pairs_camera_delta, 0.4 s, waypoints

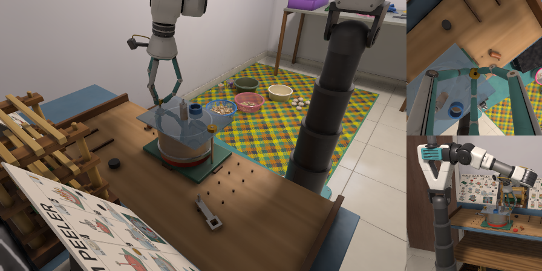R -138 -114 803, -15 78 61, 33 -54 77, 20, tips 0 -17 198, 14 7 198, -14 7 198. Base. Camera 567, -2 -80 -60

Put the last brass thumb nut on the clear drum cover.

position x=-1 y=+9 z=+4 rotation rx=-0.5 ry=-2.0 rz=-13.2 grip=-13 thumb thumb_x=+0 thumb_y=+4 thumb_z=-1 index index_x=-6 index_y=-2 index_z=-2 middle middle_x=+8 middle_y=-3 middle_z=-2 | base forward=+0 left=+0 turn_left=+0.0
